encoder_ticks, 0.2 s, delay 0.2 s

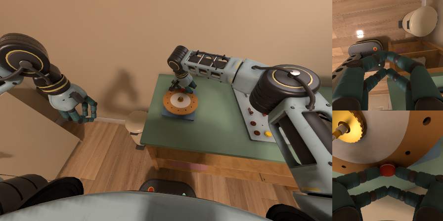R joints 96 5 -102 63 78 -84 6, 605 -47 43, 32 -23 -92, 60 80 0, 19, tips 19 -18 109, 19 18 109, -19 6 108, -19 -6 108. L joints 114 90 -94 134 -75 104 36, 323 317 126, 0 -1 -100, 98 -17 1, 0, tips 18 5 130, 19 -8 130, -19 -8 130, -19 5 130. Torso joints 568. Base. Camera 127 10 460, 60 6 -80, 11 -99 0
3145,2108,885,2770,2932,1089,2120,19,19,-18,109,19,18,109,-19,6,108,-19,-6,108,3345,3070,980,3576,1190,3227,2460,0,18,5,130,19,-8,130,-19,-8,130,-19,5,130,568,0,0,2048

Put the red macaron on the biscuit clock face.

3145,2110,884,2772,2932,1089,2120,22,19,-20,109,19,20,109,-19,8,108,-19,-8,108,3345,3070,980,3576,1190,3227,2461,0,18,2,129,19,-5,129,-19,-4,129,-19,2,129,568,0,0,2048
